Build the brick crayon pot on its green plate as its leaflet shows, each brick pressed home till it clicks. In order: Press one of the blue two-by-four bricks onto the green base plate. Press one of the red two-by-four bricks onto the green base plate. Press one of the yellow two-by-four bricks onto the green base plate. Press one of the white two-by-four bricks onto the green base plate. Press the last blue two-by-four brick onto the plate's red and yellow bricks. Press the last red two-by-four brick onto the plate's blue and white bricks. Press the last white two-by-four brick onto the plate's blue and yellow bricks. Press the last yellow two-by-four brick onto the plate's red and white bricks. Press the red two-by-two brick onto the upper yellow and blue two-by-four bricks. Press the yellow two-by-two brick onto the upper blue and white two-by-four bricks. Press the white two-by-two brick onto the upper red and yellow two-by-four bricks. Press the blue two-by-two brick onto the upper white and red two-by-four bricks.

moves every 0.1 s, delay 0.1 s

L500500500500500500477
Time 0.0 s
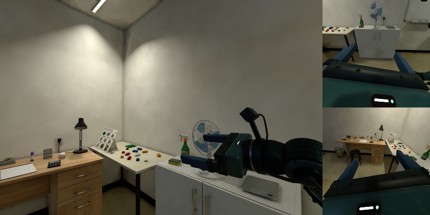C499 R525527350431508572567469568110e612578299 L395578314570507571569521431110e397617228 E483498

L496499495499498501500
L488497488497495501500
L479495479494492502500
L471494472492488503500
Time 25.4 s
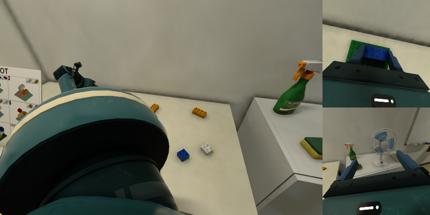C538 R626511230556508582580469448110e593562134 L404607431517573566597499475062e435580333 E562538

L501502500
L500502500
L500503499
L500505499
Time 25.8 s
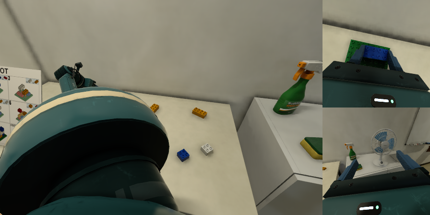C538 R626511230556508582580469448110e593562134 L404608431516574566597500475062e435580333 E562538

L500510500499501500500
L500517500497501500500
L500523500495500501500
L500527499493500501500
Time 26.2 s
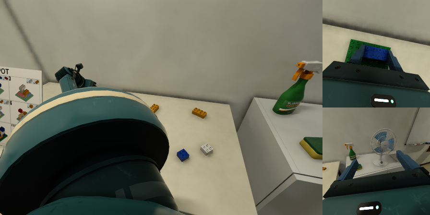C538 R626512230556508582580470448110e593562135 L404609432516574565597501475062e435579334 E562538

L500525498
L500525498495500500500
L500525498498500499500
L499523498500500499500
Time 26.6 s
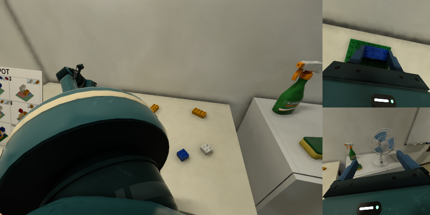C538 R626512230556507582580470448110e593562135 L404609432516574565597501475062e435579334 E562538

L500515498499500499500
L500506498
L500504498
hold
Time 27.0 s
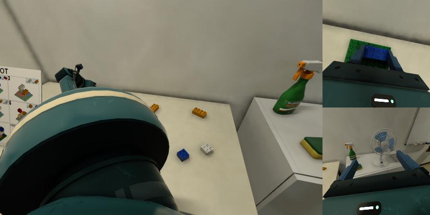C538 R626511230557508582580469448110e593562134 L404609431517573566597501475062e435580332 E562538

hold
L500504499
hold
L500502499499499499500
L501501499
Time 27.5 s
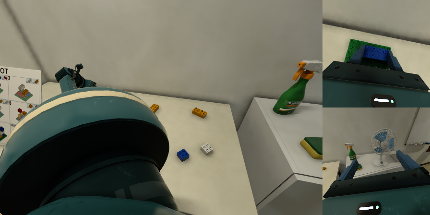C538 R626511230556508582580469448110e593562134 L404609431517573566597501475062e435580332 E562538

L507501498e505507499
L514501497e508513497
L522501495e510519493
L529501494e511521491
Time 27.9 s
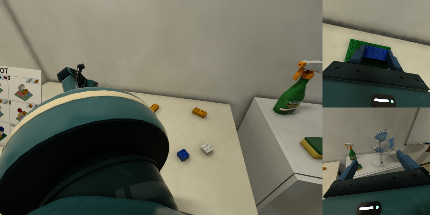C538 R626511230557508582580469448110e593562134 L409609430516573566597501476062e438585330 E562538

L532501493e512521490
L533501494e512519491
L529501495e511515492
L523501496
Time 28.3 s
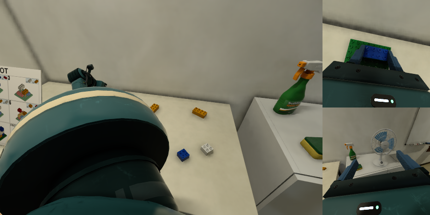C538 R626511230557508582580469448110e593562134 L422609427516573566597501476062e443593326 E562538

L513501497
hold
hold
hold
Le495498498
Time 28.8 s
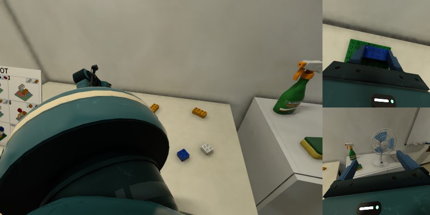C538 R626511230556508582580469448110e593562134 L425609427516573566597501475062e444595325 E562538

Le485495494
Le477491490
L499501500e475488489
Le475486490
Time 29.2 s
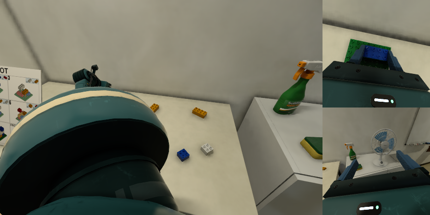C538 R626511230556508582580469448110e593562134 L426609427517573566597500475062e436592322 E562538

Le476485490
L499501500e477483491
Le478481492
L499500500e479479493
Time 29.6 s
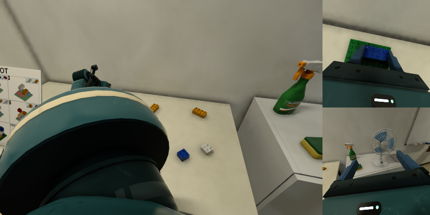C538 R626511230556508582580469448110e593562134 L426609427517573566597500475062e426585318 E562538

L499500500e481479494
Le488485497
hold
L500501500500499500500
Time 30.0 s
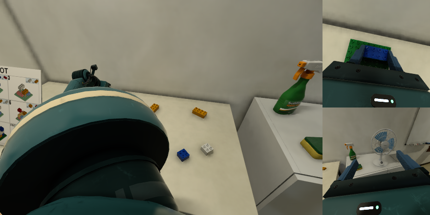C538 R626511230556508582580469448110e593562134 L426609427517573566597500475062e421579316 E562538

hold
hold
L507500498
L515500497
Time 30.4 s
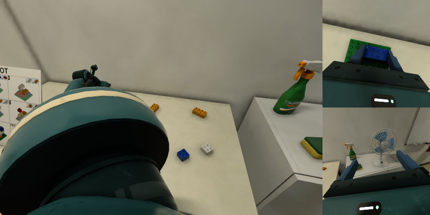C538 R626511230556508582580469448110e593562134 L426609426517573566597500475062e421580316 E562538

L525500495
L531500494
L537500493
L541500493
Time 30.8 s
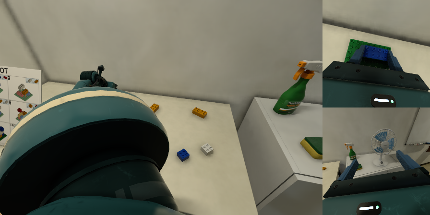C538 R626511230557508582580469448110e593562134 L438609424516573566597500476062e421582314 E562538

L542501492
L542501492
L539501492
L537501493499501500500
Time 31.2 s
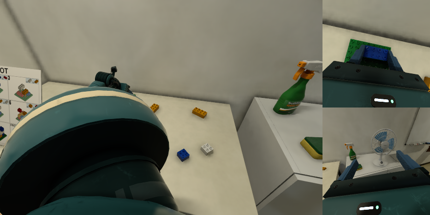C538 R626511230557508582580469448110e593562134 L455609421517573567597500476062e423584314 E562538

L532501494
L527501495499500500500
L520501496
L514501497
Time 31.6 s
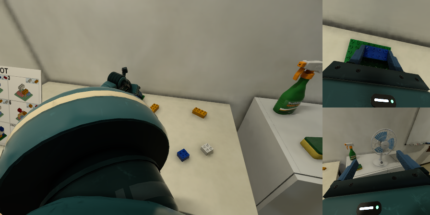C538 R626511230557508582580469448110e593562134 L467609419517573566597500476062e425585316 E562538

L508501498
L504501500
hold
hold
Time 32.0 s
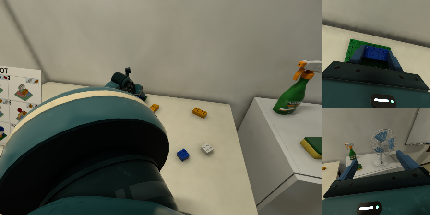C538 R626511230556508582580469448110e593562134 L469609418517573566597500475062e425585317 E562538

hold
L500501500500500500515
L500501500500500500514
hold
hold
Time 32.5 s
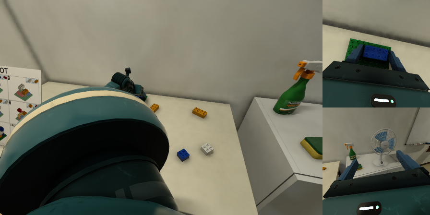C538 R626511230556508582580469448110e593562134 L469609418517573566597500475076e425585317 E562538

hold
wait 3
R500498500 L500498500
R500492500e500492500 L500492500e501492500
R500483500e500483500 L500483500e501483500
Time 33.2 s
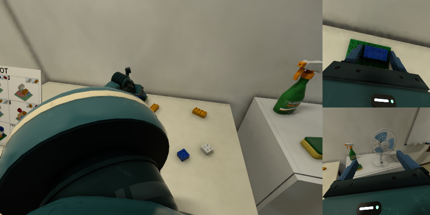C538 R626511230556508582580469448110e593562134 L469609418517573566597500475076e425585317 E562538

R500475500e501476500 L500475500e500477501
R500474500e503475502 L500474500e500477501
R500475500e502477501 L500475500e500478501
R500478500e500478500 L500478500e500478500
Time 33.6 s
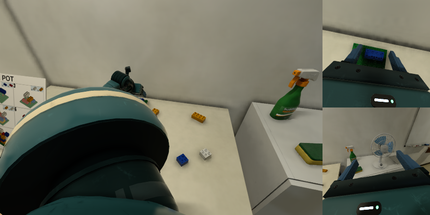C538 R626509230557508582580469448110e594561135 L469607418517573566597500475076e426585317 E562538

R500481500e499480499 L500481500e500479500
R500485500e496483497 L500486500e501481499
hold
L500498500
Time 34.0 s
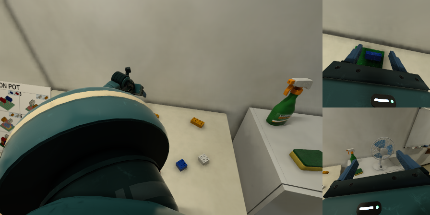C538 R626511230556508582580469448110e594563134 L469609418517573566597500475076e426586317 E562538

R500500500
R500497500 L500497500
R500496500e500496500 L500496500e500495500
R500496500 L500495500
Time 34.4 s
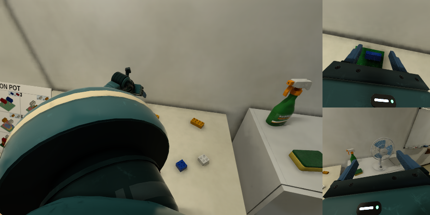C538 R626511230556508582580469448110e593562134 L469609418517573566597500475076e426585317 E562538

R500495500 L500496500
R500496500e500496500 L500496500e500496500
R500495500e499494499 L500495500e500493500
R500495500e499494499 L500494500e500493500
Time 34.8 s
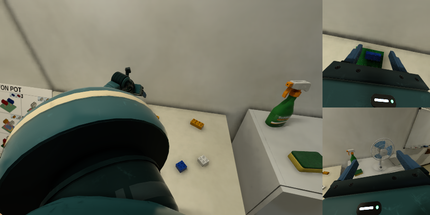C538 R626511230556508582580469448110e593562134 L469609418517573566597500475076e426585317 E562538

R500496500e500496500 L499496500e500495500
R500496500e500496500 L500496500e500496500
R500496500e500496500 L500496500e500496500
R500496500e500496500 L500496500e500496500
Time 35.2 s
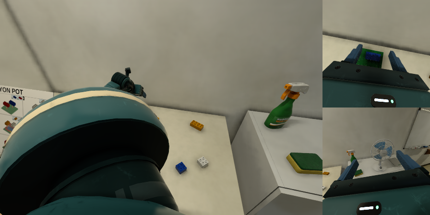C538 R626511230556508582580469448110e593562134 L469609418517573566597500475076e426585317 E562538

R500496500 L500497500
L500498500
R500499500
hold
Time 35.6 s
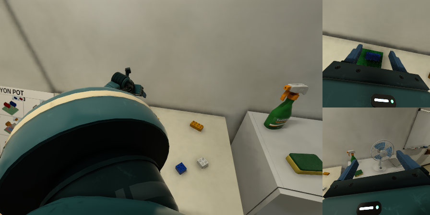C538 R626511230557508582580469448110e593562134 L469609418517573566597500475076e426585317 E562538

hold
hold
L500499492500504500511
L500499483500508500500
L499500472499512500500
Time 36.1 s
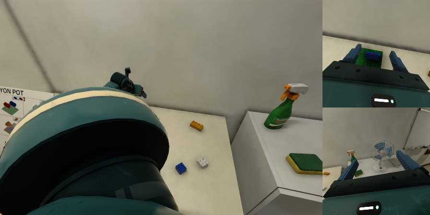C538 R626511230556508582580469448110e593562134 L469609416519573565596500472086e425585316 E562538

L499500465499515500500
L498500459499517500500
L498500457500519500500
L498501456500519500500e493505463
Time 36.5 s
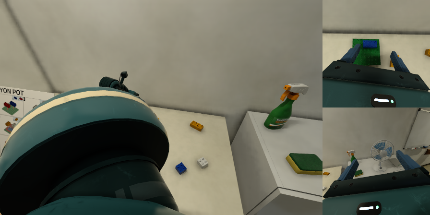C538 R626511230557508582580469448110e593562134 L468609399534574558586500449087e418585301 E562538

L499502456499519500500e498508464
L499503455499519499500e500508466
L499504455499520500500e502510467
L498505454499520500500e503508468
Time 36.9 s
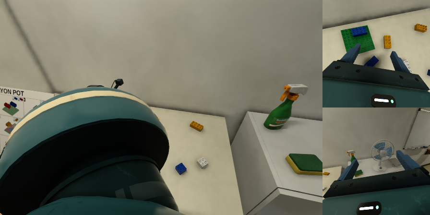C538 R626511230557508582580469448110e593562134 L468610380548574547569500428087e418589286 E562538

L498505454499519500500e505508469
L498507454499519500500e507508470
L498508454499520500500e506504471
L498509455499520500500e505501472
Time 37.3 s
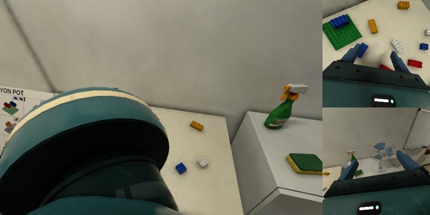C538 R626511230556508582580469448110e593562134 L467613361558575531547500412087e420591273 E562538

L497511456499518500500e510506474
L497517463499515500500e512508477
L498521472500512500500
L499520484500507500500
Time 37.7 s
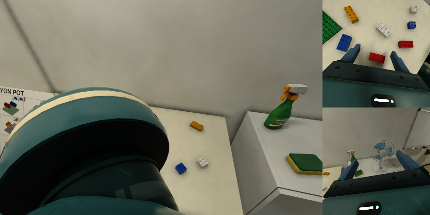C538 R626511230556508582580469448110e593562134 L466619346563575518527501404087e424593263 E562538

L500517492499503500500
L500510498499501500500
hold
hold
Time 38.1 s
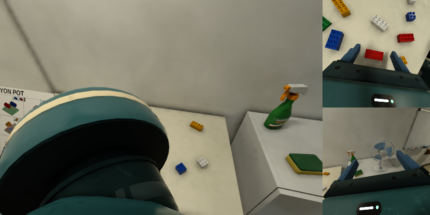C538 R626511230556508582580469448110e593562134 L466624344564575516524500403087e425594262 E562538

L500500500
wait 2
L500507500
L500514499
L500520499
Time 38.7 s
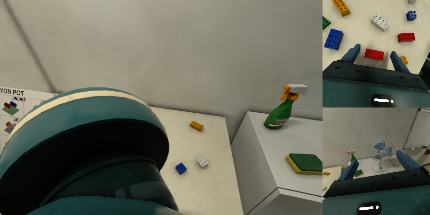C538 R626511230556508582580469448110e593562134 L466627344564575516524500403087e426595261 E562538

L500521499
L499518500
L500512500
L500506500
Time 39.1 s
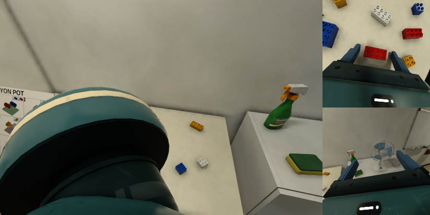C538 R626511230556508582580469448110e593562134 L466634344564575516524500403087e428596260 E562538

hold
hold
L500500500
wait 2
L500500500500500500460
L500500500500500500460
L500500500500500500460
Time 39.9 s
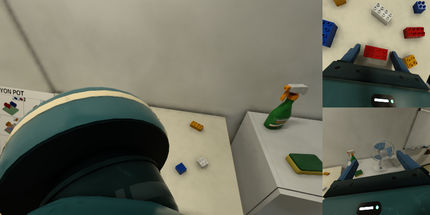C538 R626511230556508582580469448110e593562134 L466634344564575516524500403081e428596260 E562538

L500500500500500500460
L500500500500500500460
L500500500500500500490
L500500500500500500490
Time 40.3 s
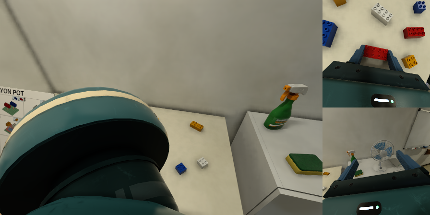C538 R626511230556508582580469448110e593562134 L466634344564575516524500403062e428596260 E562538

L500500500500500500490
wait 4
L500490500500499500500
L500479501500498500500
L500466505500494500500e495495501
L501460509500490500500e495496503
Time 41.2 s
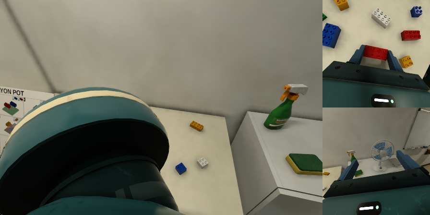C538 R626511230557508582580469448110e593562134 L466626345563576518528500404062e426595260 E562538

L501462512500486500500e496498503
L501469515500483500500
L501476519500481500500
L500481522500481500500
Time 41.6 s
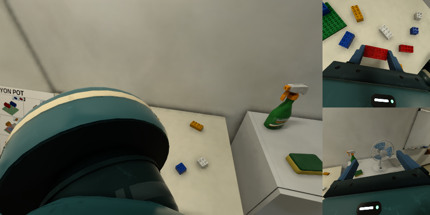C538 R626511230557508582580469448110e593562134 L466613351557576532549500413062e425594262 E562538

L498485526500481500500
L497489529500481500500
L497493533500481500500
L496497537500481500500
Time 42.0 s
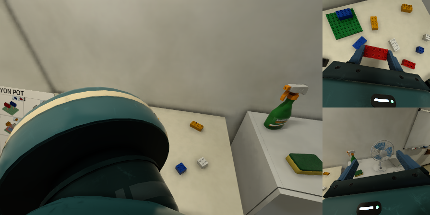C538 R626511230556508582580469448110e593562134 L465608363547576546571499429062e425596270 E562538

L494501541500481501500e506510530
L493505544500481501500
L492510548500481501500
L491514550500482500500
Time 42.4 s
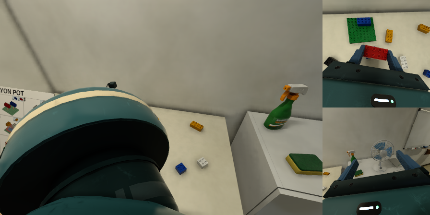C538 R626511230556508582580469448110e593562134 L462609381532576557587500451062e427599284 E562538

L491518551501483500500
L491521548501485501500
L492524538500488501500
L494525527500491501500
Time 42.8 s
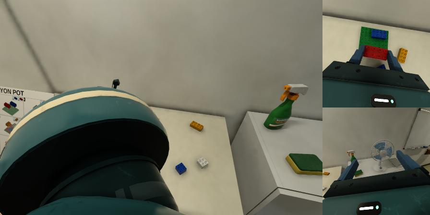C538 R626511230556508582580469448110e593562134 L458617400520576562596500470062e432602297 E562538

L497522515
L499517506500498500500
L499511501
hold
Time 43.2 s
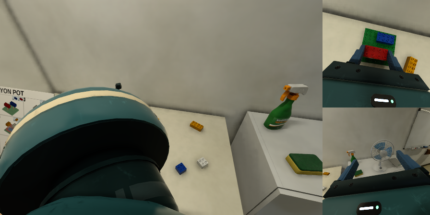C538 R626511230556508582580469448110e593562134 L458624404516576563597500475062e435603298 E562538

L500501500
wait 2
L500505500
L499510500
L499511501
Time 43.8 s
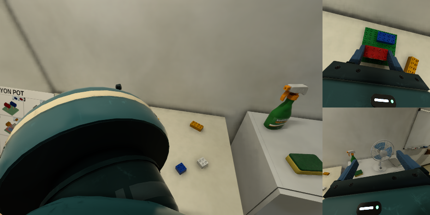C538 R626511230556508582580469448110e593562134 L458626404517576563597500475062e435604298 E562538

L499509501501499500500
L500508500
L500508499
L500507500
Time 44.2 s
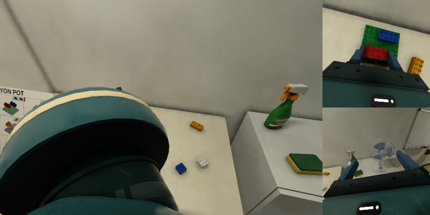C538 R626511230556508582580469448110e593562134 L457630405516575564597500476062e436605297 E562538

L500506500
L500509500499500500500
L500515499497500501500
L499519499495500501500
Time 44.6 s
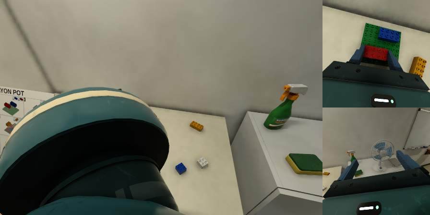C538 R626511230556508582580470448110e593562134 L457631405516575565597500476062e436605297 E562538

L499522499493500501500
L499521499
L499521499495500501500
L499520499498500501500
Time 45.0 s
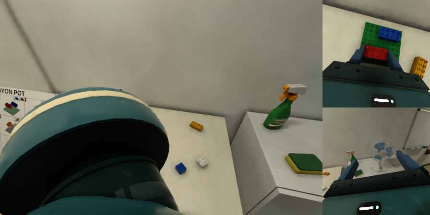C538 R626511230556507582580470448110e593562135 L457632406516576563597500476062e436605299 E562538

L499519499500500500500
L499513499e505504497
L499506499
L500505499
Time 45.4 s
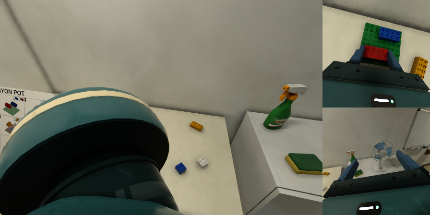C538 R626511230556508582580470448110e593562134 L457632405516574565597500476062e437606296 E562538

L500504499
hold
hold
L500503499498500500514
L500501499499500500500
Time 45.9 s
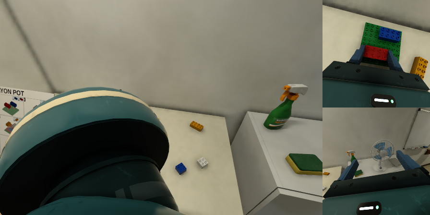C538 R626511230557508582580469448110e593562134 L457632405516575565597500476064e437606296 E562538

L500500500500500500500
hold
hold
hold
hold
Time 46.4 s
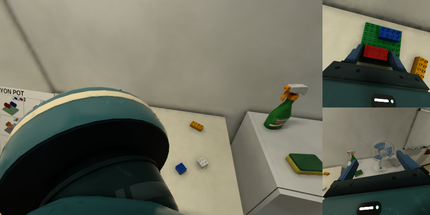C538 R626511230556508582580469448110e593562134 L457632405516575565597500476076e437606296 E562538

hold
L501490500500501500500
L504478499499502500500
L514467498498505499500
L525463497496509499500
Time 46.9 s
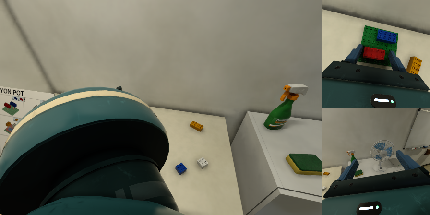C538 R626511230556508582580469448110e593562134 L460624404518575563596499473076e435603298 E562538

L537469495494514499500
L544479493493518499500
L547489492493519500500
L548494492493519500500
